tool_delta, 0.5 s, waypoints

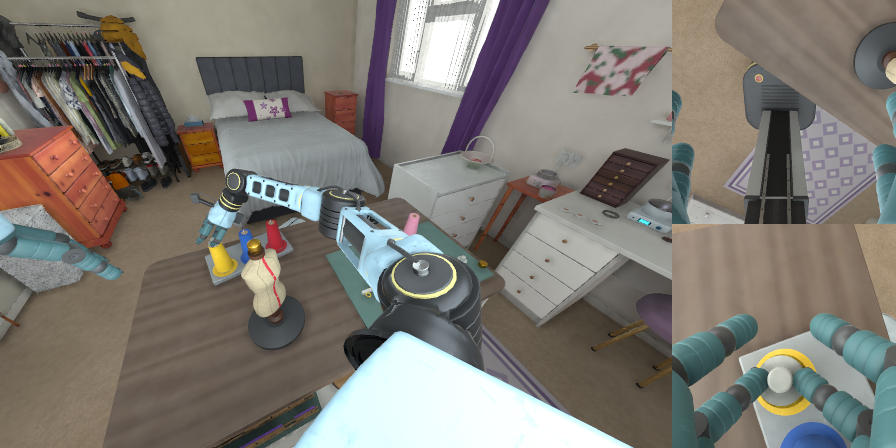R -384 467 500, -62 76 -18, -25 2 97, 29, tips 19 -22 131, 19 23 131, -19 13 130, -19 -17 131. L -324 222 128, 0 100 0, 50 0 87, 112, tips 19 66 131, 19 -66 131, -19 -66 131, -19 66 131. Base. Head -60 39. Camera 626, 1 63 77, 100 -1 0

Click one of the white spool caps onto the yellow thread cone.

R501500498500500500501t500500500i500500500m500486494r500520492 L501501500500500500500 B500500500 E500500
